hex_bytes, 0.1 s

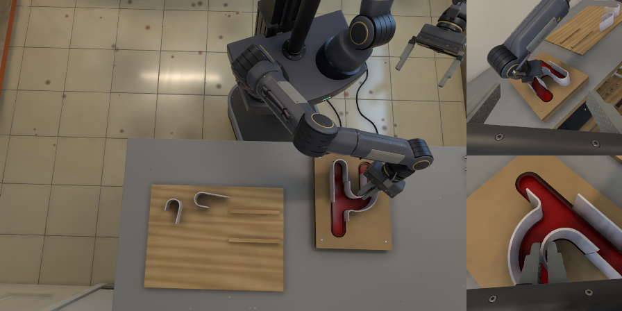R 424 1097 90, -37 83 -42, -75 0 66, 7. L 515 864 401, -44 41 -80, -69 42 60, 110. Base. Camera 1181, 0 98 19, 100 0 0

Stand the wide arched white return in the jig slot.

802804812800800800FFD800800800800800800000800800800
